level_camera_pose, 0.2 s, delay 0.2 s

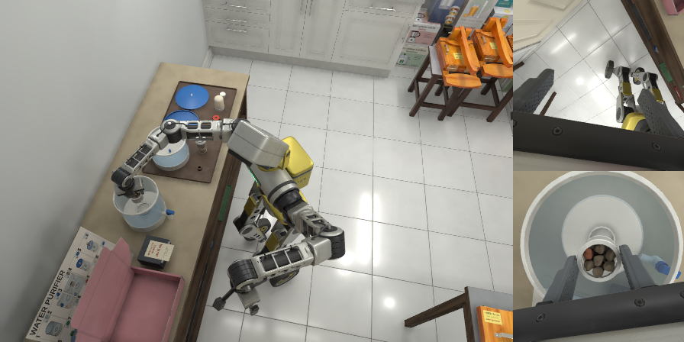R -529 1382 748, -6 98 19, 96 0 29, 54. L -24 1083 245, 0 100 0, -49 0 87, 110. Base. Camera 1591, 1 85 53, 100 -1 0
R368846437494598519596500529054 L494771311500600500451500587110 B500500500

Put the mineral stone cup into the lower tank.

R368861437494598519596500529049
